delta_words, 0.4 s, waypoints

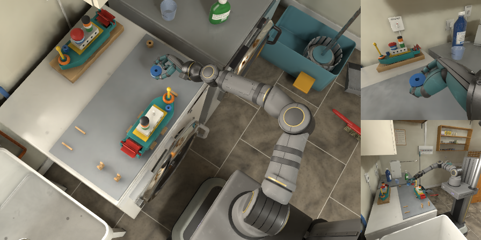R -31 1181 569, -79 57 -22, -27 0 96, 22, tips 12 14 104, 12 61 105, 6 37 54. Base. Camera 1264, 4 95 31, 100 -5 0

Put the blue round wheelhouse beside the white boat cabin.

R left 1 up 65 near 84 ccw 4 close 15t500510498i501490498m500501498
